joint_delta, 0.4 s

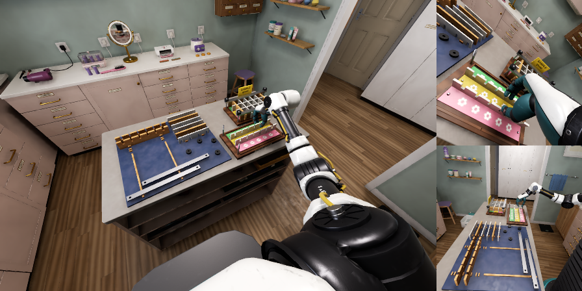R joints 29 41 77 44 -71 -12, 546 -511 132, 2 -2 -100, 100 5 2, 20, tips 15 29 124, 23 64 125, 6 64 126, -10 41 65, -21 39 60. Torso joints 433. Base. Head -26 48. Camera 64 -40 674, 60 -29 -75, -44 -90 0

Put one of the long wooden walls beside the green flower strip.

R502497497498500498500t500500500i500500500m500500500r500499501l501500500 B502500504
